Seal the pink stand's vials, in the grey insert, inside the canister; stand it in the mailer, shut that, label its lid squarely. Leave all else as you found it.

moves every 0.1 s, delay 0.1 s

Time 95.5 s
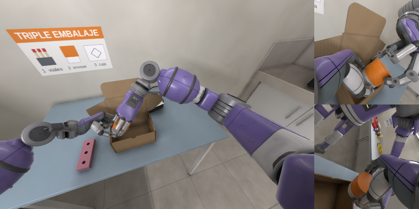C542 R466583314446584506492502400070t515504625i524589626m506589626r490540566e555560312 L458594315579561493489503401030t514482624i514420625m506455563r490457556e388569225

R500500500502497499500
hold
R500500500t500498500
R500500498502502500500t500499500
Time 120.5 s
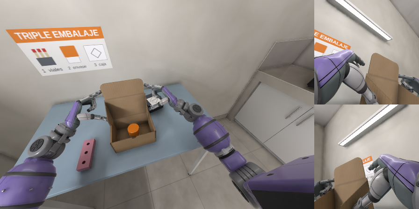C542 R489577348402522499483428568070t517489623i515605624m506543575r490540566e574599270 L441577333581522554524572434076t515516621i515394624m506456574r490460566e410595220

Rt503499500 Lt500499500
R500499500t503499500 Lt499500500
hold
Rt501500500
Rt501501500
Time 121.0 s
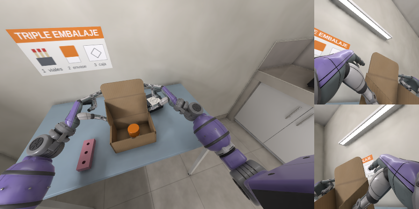C542 R489577348403523499483428568072t518488622i515605624m506543575r490540566e574598270 L441577333581522554524572434076t515516620i515394624m506456574r490460566e410595220

hold
hold
Rt502501500
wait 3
Lt501500500
hold
Rt502501500
hold
Rt502503500
Rt502504501
Rt500504501
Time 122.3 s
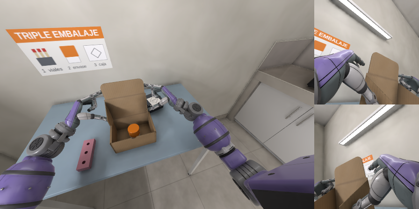C542 R489577348403522499483428568071t519489622i515605624m506543575r490540566e574598270 L441577333581522554524572434076t515516620i515394624m506456574r490460566e410595220

Rt498503501
Rt501502500
Rt498502500 Lt499500500
Rt501501500
R499500499502496500500t502501501 L502499500502503500500
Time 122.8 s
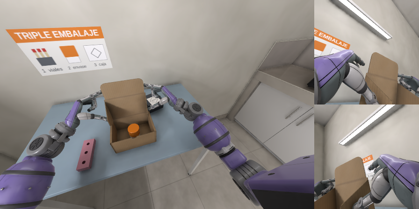C542 R489576348403522499483428568069t517490622i515605624m506543575r490540566e574598270 L441577333581522554524572434075t515516621i515394624m506456574r490460566e410595220

R498499498504491501500t502501501 L503499500504508501500
R496498497507485502500t501501500 L506499499507514502500
R495498494510480502500t498501500 L508499498510519503500t501499500i500501500
R495499492512480502500t501501500 L509499495512520504500t501500500i501500500
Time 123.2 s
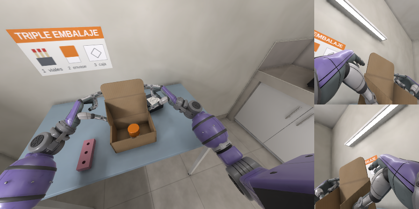C542 R488576346403522486474423559069t517491623i515605624m506543575r490540566e569597276 L443576333588521543513577437075t514516621i515394624m506456574r490460566e412595228

R497500490512482502500e488490522 L509500493512517504500i500499500
R499504486513487503500t499501500 L509504488512512505500i500499500
R502508483513492503500t502501500i501500500 L508509484513507504500
R503512481512495503500t500501500 L507513483512505504500
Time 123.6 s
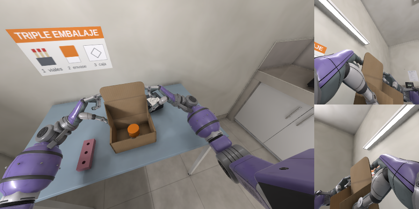C542 R487577341408522469466413537069t517490622i515606624m506543575r490540566e565595281 L447577328594521527495587451076t515516620i515394624m506456574r490460566e414595234

R503514482511496503500t497502500 L507514484511504504500
R503515485511496503500t502501501 L506514487510504504500i500501500
R503516488511496502500t501500500 L505515488510504504500
R502513490509496501500t501500500 L504513491508504504500e500499503
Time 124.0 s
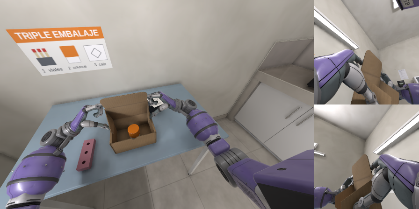C542 R489583334409524467468407520067t517492623i515604624m506543575r490540566e564597280 L449583322594522525488593466075t515516621i515395624m506456574r490460566e417596234

R501511492506497501500t499500500 L504511493506504503500
R500506495503498501500t501500500i500503499 L502506496504502502500t500501500
R499503498501499500500t501500500
Rt499500500
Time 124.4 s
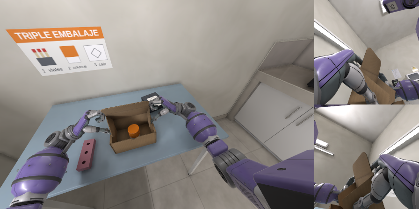C542 R489586331410525466469406512068t518492623i515605624m506543575r490540566e563597280 L451587319594523524483595474075t515516621i515395624m506456574r490460566e416596234

Rt501500500 Lt500499500
Ri500499500
Rt499500500
Rt501500500
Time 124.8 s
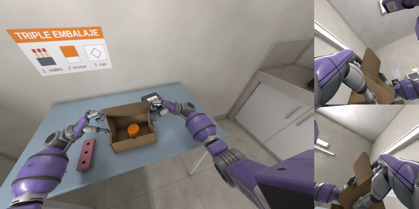C542 R489586331410526466469406512068t518492623i515606624m506543575r490540566e563597280 L451586319594524524483595474075t515516620i515395623m506456574r490460566e416596234

R500500500
Rt499500500
Rt501500500 Li501500500
Rt500500501 Lt500501500
R500500500t498500500 Li501501500
Rt501500500 Li500503501
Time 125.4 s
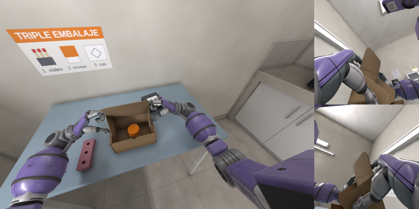C542 R489586331410526466469406512068t518492623i515606623m506543575r490540566e563597280 L451586319594524524483595474076t515516620i515395623m506456574r490460566e416596234

Rt500500499 Li500504501
Rt501500500 Lt500499500i500505502
Rt499500500 Li501506502
Li501506502
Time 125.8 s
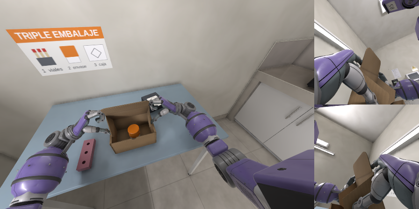C542 R489586331410526466469406512069t518491623i515606623m506543575r490540566e563597280 L450586319594524524483595474075t515517620i515398625m506456574r490460566e416596234

Rt501501500 Li500506501
Rt501501500 Li500505501
Rt499501500
Rt501501500 Li500504501
Rt500501501
Rt499501500 Li501505501
Rt496502500 Li501505501
Rt500501500
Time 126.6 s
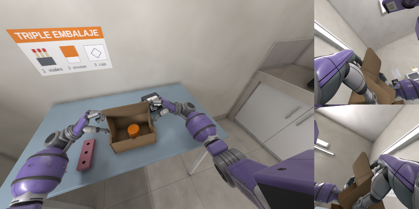C542 R489586331410526466469406512069t518490622i515606623m506543575r490540566e563597280 L450586319594524524483595474072t515517620i516403626m506456574r490460566e416596234

Rt500501501
Rt500501501 Li500504501
Rt497502500 Li500505501
Rt501501500
Rt501501500 Lt499498501
Rt500501501
Rt498502500
Rt502501500
Rt502501500
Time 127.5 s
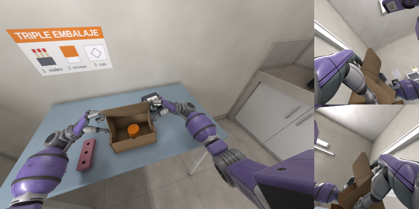C542 R489586331410526466469406512069t517491622i515606623m506543575r490540566e563597280 L450586319594524524483595474072t515517620i515405626m506456574r490460566e416596234

Rt500501500
Rt497502501
Rt502501501
Rt502501501
hold
Rt499502500
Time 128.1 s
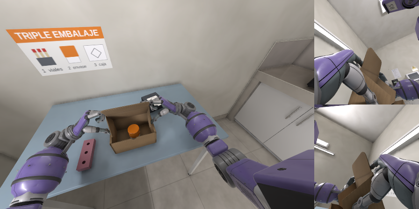C542 R489586331410526466469406512069t518490622i515606623m506543575r490540566e563597280 L451586319594524524483595473071t515517620i515405626m506456574r490460566e416596234

Rt501502500
Rt499502500
Rt500501500
Rt498501501
Rt497502500
Rt501501501
R499501501502500499500 L500501501500501502500i501503501
R499503504505500495500t500501500 L499503504501501507500
R498506507508499493500t500502500 L497506507502502512500t499498501i500504501
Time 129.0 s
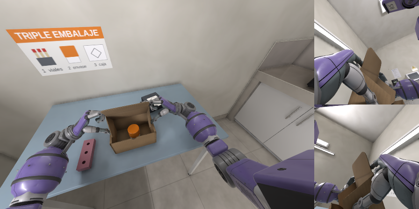C542 R489587332410528466467406510069t519490623i515606623m506543575r490540566e563596281 L450587320594526523481595474071t515517620i516405626m506456574r490460566e415595235

R497509509511497493500t501501500 L496509510505505514500t499499500i500502500
R497510510514493495500t498501500 L496510511508509514500
R497510509517487497500t501500500 L498510509512513512500t500498502i500501500
R496508503518484498500t499500500 L501508505514515512500t501497503
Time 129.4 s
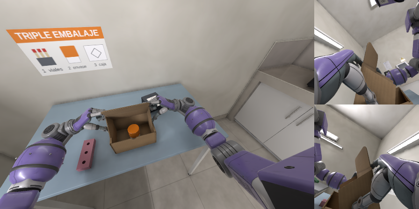C542 R488591335415541466459409492068t518491622i515606623m506543575r490540566e559590290 L449591323589541518461591484070t514516620i515404626m506456574r490460566e413588246

R494504495521486492500t499497501 L507506499514513518500i501502501
R493505489524492487500t495495500 L514505495513509524500
R492507486526495486500t493492498e516497500 L517507492514506527500
R493509487526497487500t494490496 L515508492515503526500t496501499
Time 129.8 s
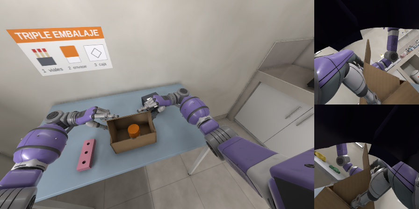C542 R487593333427561468453422458064t522495625i515606623m506543575r490540566e560585296 L451593323578561514438578508066t518512623i515404626m506456574r490460566e411584251

R495508490526500486500t493488495 L511507493514500527500t495501499i501500500e482497483
R498505492523504485500t493487495 L506504494511497526500i501499500
R502499493516509483500t496491497 L502500494505493523500
R505491492507514482500t499502502 L499499493500489518500t501500500i501499499
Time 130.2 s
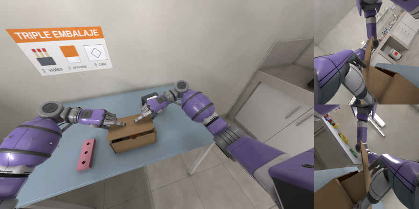C542 R486596330446584497435457438076t515484620i515606623m506543575r490540566e569584294 L453596320547584527412544516068t513513622i516403626m506456574r490460566e404581243

R508484490496520482500 L496501492494487512500
R509479488489523482500 L494503492490486508500i501499500
R509477485485525483500 L492504491488485506500i501501501
R507479482486522485500 L492504491489485505500i501504501
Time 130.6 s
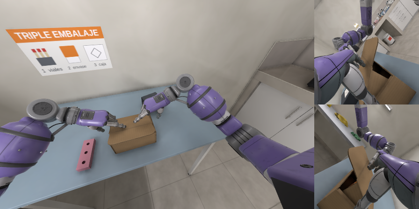C542 R490590326468595501413470462072t515488623i515606623m506543575r490540566e577579294 L451597317531592525405533497070t515512623i516398625m506456574r490460566e398579238

R503485479491515487500 L494504492491485505500i501506501
R497491475496508488500 L495504494492486506500
R487502469502500489500 L497503495494488507500i500505501
R480509465505496490500 L497502496495489508500i500506502
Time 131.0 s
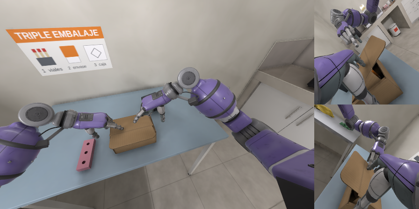C542 R491585316485599496403485482072t515488623i515606623m506543575r490540566e577576297 L448598314519596518406523474069t515512623i516400625m506456574r490460566e395578234

R475515462507493491500 L498503496496489509500i500507502
R475519465507493493500 L498504497496490510500i500507502
R479523472506495496500 L498505499496492512500
R484525480505497499500 L497506501495495514500
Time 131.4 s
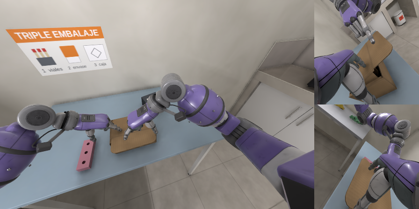C542 R481593301498600506404500472072t515488623i515606623m506543575r490540566e569579298 L447600312501599513410507457067t515512623i516403626m506456574r490460566e394576234

R490526488504499501500 L497505503496497514500
R494526494503500501500 L497505503498499511500i500502500
R497524498503500501500 L498505502499500506500
R499522501503500501500 L499504501i499500500
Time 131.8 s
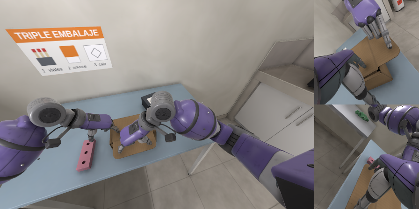C542 R478602298497599511404500471072t515488623i515606623m506543575r490540566e568584294 L445601313487599510411492455067t515512623i516405626m506456574r490460566e395574239

R499520502504500501500
R499520504505500502500 Li499500500
R499518505505500502500
R499514505504500501500 L499501502500500500500i500499499
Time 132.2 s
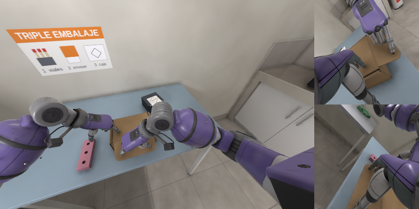C542 R477610299495598517404500471072t515487623i515606623m506543575r490540566e571587290 L445602313486599510411492455067t515512623i515404626m506456574r490460566e395574239

R500502502500500500500t501501500 L497495505500501499500i500498499
R501490498496500499500i500499500 L495486510501502498500i500498499
R502478496493500498500 L495476517502504497500i500495499
R502473495493500498500 L497475522502505496500i500493499
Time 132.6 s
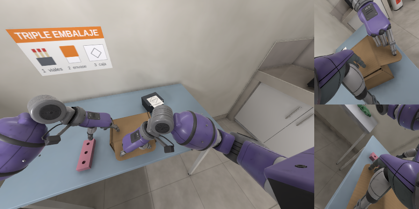C542 R478609299495599516404500471072t515488623i515606623m506543575r490540566e570586292 L444598315488599511410494457068t515512623i515403625m506456574r490460566e395572242

R501474495494500498500i500499501 L502480527501506496500i500493499
R500478497495501499500i500500501 L508489529500506497500i500496499
R500480499496501499500 L513496532500506499500
R500481500496500499500 L516501534501506499500
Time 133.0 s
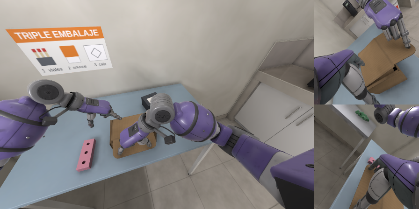C542 R478598297498600507404500472071t516488623i515605624m506543575r490540566e567582296 L446591328494599512406499466071t515512623i515396624m506456574r490460566e401569254

R500482501497500499500i500501500 L518504533501505499500
R500483501497498499500 L519507530500504499500
R501482501498494498500 L519510527
R501482501499488496500 L519513523
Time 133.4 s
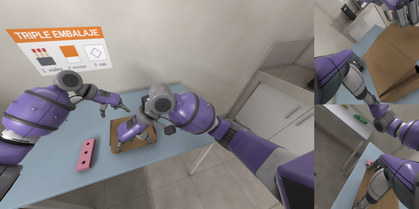C542 R478591297499600503405500470071t516488623i515605624m506543575r490540566e564579300 L453593340497599512404500471071t515512623i515396624m506456574r490460566e410568265

R501481501500482494500 L519516521
R500482501501479494500 L518517519
R500486502501482495500 L515514514
R501491501501487496500 L511510509
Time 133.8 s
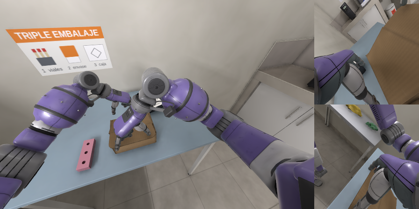C542 R479584297505600505415507447071t516488623i515606624m506543575r490540566e556572306 L460599348496599512404500471071t515512623i515396624m506456574r490460566e418568270

R501495500501493498500
R500499500
hold
hold
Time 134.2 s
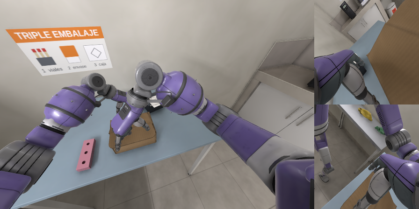C542 R479582298507600506421510440071t516488623i515606624m506543575r490540566e555570307 L462601350496599513404500471071t515512623i515396624m506456574r490460566e419568271

hold
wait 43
R500504500499501499500 L500504500
R500509500498502499500 L500509500500499501500
R500514500497504499500 L500513498
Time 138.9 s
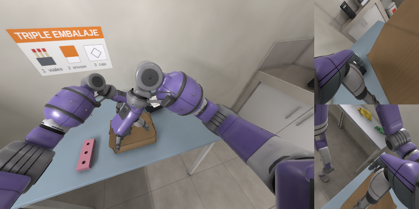C542 R479584297509600505420510441071t516488623i515606624m506543575r490540566e555571307 L462603350496599513404500471071t515512623i515396624m506456574r490460566e420569271

R499517501499506499500 L501512496
R497519503503511498500 L502509492
R496520505508514497500 L502505490
R496520506510512498500 L501501493
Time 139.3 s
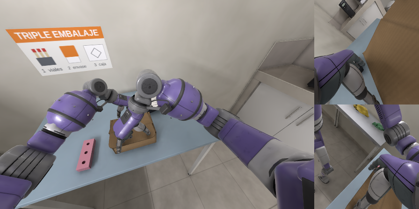C542 R479590298511599505414512451071t516488623i515606624m506543575r490540566e557574305 L463606347495599513404499471071t515512623i515396624m506456574r490460566e419572268

R496519508512509499500t499499500
R496514513517505502500 L501501499t504501501
R496509517522503504500i496496501 Lt506501501i502499500
R496506519525502505500 Lt508502501
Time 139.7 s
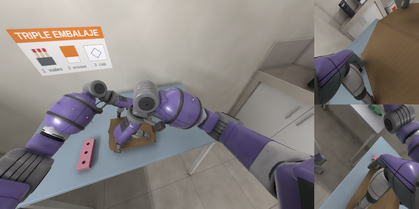C542 R477597302512596524410521463073t515488623i519608623m506543575r490540566e558576304 L463607347495599513404499470071t510511622i513395624m506456574r490460566e418572268

R496505518525501507500i496496501 Lt509501500i503498500
R495501515521495510500t501501500i495497501 Lt509501500
R495498511514490512500i495497500 Li503498500
R497495507507491518500t502503501i495498500 Lt507501500
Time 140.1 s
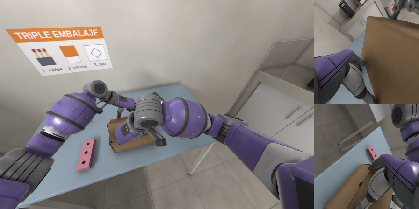C542 R475598309501585552409522466075t514484621i516605624m506543575r490540566e564577302 L463607347495599513404499471072t515512623i515395624m506456574r490460566e418572268

R500493505501495524500t501505501
R502491505499501526500t501506501i497503498
R503490506498505526500t499506501i499504498 Lt504500499
R502491507498508525500t498505501i502505499 Lt504499499
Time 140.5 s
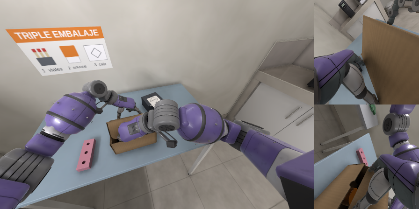C542 R474594311474580555407495464069t518488622i512601625m506543575r490540566e579580292 L463607346495599513404499471073t518513622i516395624m506456574r490460566e418572268

R501492508498510525500t497504501 Lt503497500
R501493508499511525500i502505499 Lt501496501i500498499
R503494507500512524500 Lt498495501
R503495507500514522500t498503501 Lt502496501
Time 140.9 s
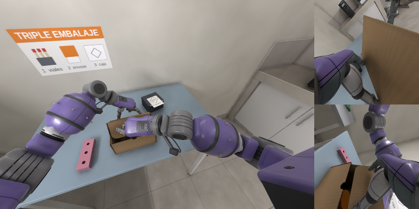C542 R474590315455567559411459480070t515490623i515605624m506543575r490540566e586588278 L463607346495599513404500470071t517511622i516394623m506456574r490460566e418572268

R503496509500516519500t498503500 Lt498497501
R500497512497520514500e470538449 Lt501499501
R499500514495521507500e457536456 Lt497499500
R496506510495513494500t500502501 Lt497501500i501499500
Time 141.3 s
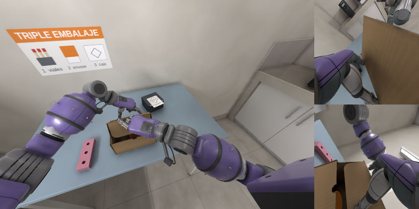C542 R474589318458561567418442500069t514491623i515606624m506543575r490540566e576602259 L463607346495599513405499470069t516509623i515394623m506456574r490460566e418572268

R493512505497503484500 Lt501503500
R495514500497495485500 Lt501504500i501501500
R499516496496492492500t500501500 Lt502503500i501502500
R501514493492494494500 Lt500501500i501502501
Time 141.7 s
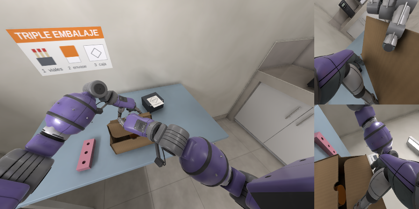C542 R473593319470570565410457506070t516490623i514607623m506543575r490540566e573601265 L463607346495599513405499470071t516512623i515395623m506456574r490460566e418572268

R501510493488498492500t498502500i501499501 Li501502501
R499504493483503488500t497502500i502498501 Li501504501
R499501492480505485500
R500501492478504484500t499499501 L499500501i501504501
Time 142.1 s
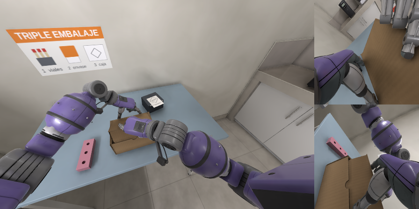C542 R474597315483586548405473514067t515492623i515605624m506543575r490540566e566600273 L463607346495599513405499470070t515512623i515398624m506456574r490460566e418572268

R501504493477502485500t500496500 L499499502i501504501
R500507495478500488500 L499497504i501503501
R500509496479499489500 L498495505i500496500
R500511498482499490500 L498492505i499494499
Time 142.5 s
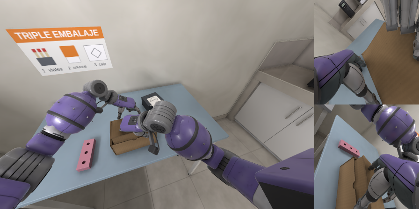C542 R475599312498597523402494520070t515489623i515605624m506543575r490540566e555597283 L463606347495599513404499470068t515512623i516401625m506456574r490460566e419571269

R499511500485498490500 L499490504i499494499
R499509500488498492500i501501500 L499491503
R499506500492499494500 L499493502
R499504500496500496500 L500496501
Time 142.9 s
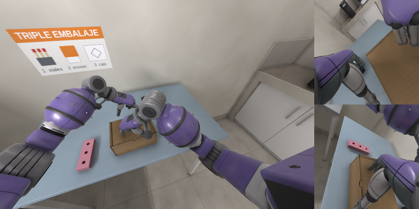C542 R475603311510599503402510518071t515488623i515605624m506543575r490540566e550594287 L462603349495599513404499470071t515512623i515396624m506456574r490460566e419569270

hold
hold
hold
R501491500 L500490500
R502480501500500501500t500502501i501498501 L499480500t500498501i500501500
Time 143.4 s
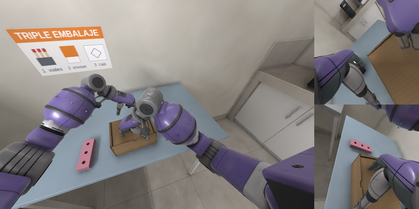C542 R475602311513599500402513518071t515488623i516606624m506543575r490540566e549594288 L462601349495599513404499470071t515512623i515396624m506456574r490460566e419568271

R506477509502500505500e507491510 L496478498500499499500t500495501i500505501
R512484517502501508500t500504501 L494485495499498499500t500498500i500502500
R517491521503501511500t500501500i499498500 L493491494499498499500t500496501i500501500
R517495522503501512500t500506502i499493502m500500499r500500499 L493494494499498500500t500492503i500504501m500500498r500500498
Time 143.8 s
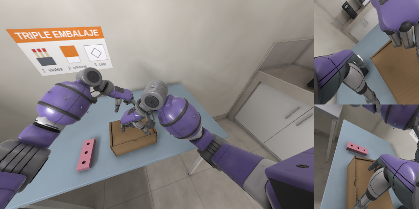C542 R478596316505600502402504519068t515491624i516603625m506543575r490540566e554592290 L461594348496599512405500469064t515509624i515404627m506456574r490460566e417566270

R517497522503502512500t500503501i499499501r500501500 L493497493499497500500t500496501i500497499m500501500r500501500
R517497523503502512500t501505500i500495500r500501500 L493498493499497499500t500495501i500499500m500500499r500500499
R518497523503502512500t500502500i500498500r500500501 L492498493498498499500t499503499i499493498m500500501r500500501
R518497523503502512500t500502499m500500501 L492497493498498499500t499498499i499497498
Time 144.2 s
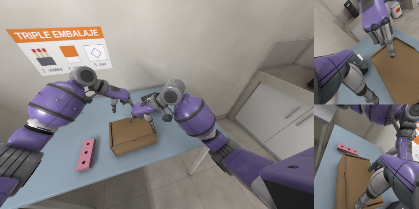C542 R484594325487599507403486521059t515496625i515597626m506543574r490541566e564593285 L458593345497599511406501465057t516503625i515406627m506457573r490460565e414567268

R517498522503501512500t500503500r500499500 L492497494
R517500522503501512500t500504499i500501498 L493497493499498500500i500502499
R517501522503502512500t500504500i500497498 L493497493498498500500t500496500i500504499
R517502522503502512500t500504500i500508498 L493497493498497499500t500495500
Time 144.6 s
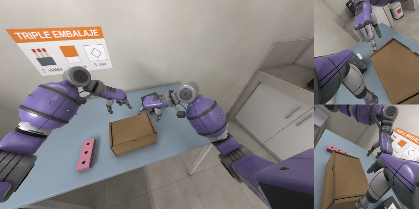C542 R491593335470595511407469521054t515500624i515594627m506543575r490540566e570595280 L455591342497600509407500463054t515501624i515408627m506456574r490460566e411567266

R517504522503502512500t500503500i500507499e504506487 L492498494i500493498
R517505522503502512500t500508500i500496500m500500499r500500499 L492497494499498499500t500496500i500488498
R516506522503502513500t500502500i500497500r500501500 L492497493499498500500t500496500
R517508522503502512500t500505500i500494500 L493498493498497500500t500496500
